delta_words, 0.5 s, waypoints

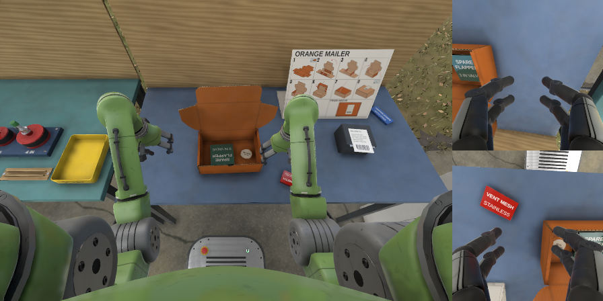R 191 624 329, 0 100 1, -100 0 -7, 84, tips 19 -50 146, 18 50 146, -18 50 147, -18 -50 146. L -240 593 353, 8 98 18, -100 9 -4, 45, tips 19 31 146, 18 -30 147, -18 -31 147, -18 30 147. Base. Head 0 60. Camera 1518, 0 87 50, 100 0 0

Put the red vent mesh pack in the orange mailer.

R right 41 down 24 near 29 ccw 42 open 1t500500500i500500500m500500500r500500500 L right 0 tipaway 0i500500500m500501500r500500500 B500500500 E501500
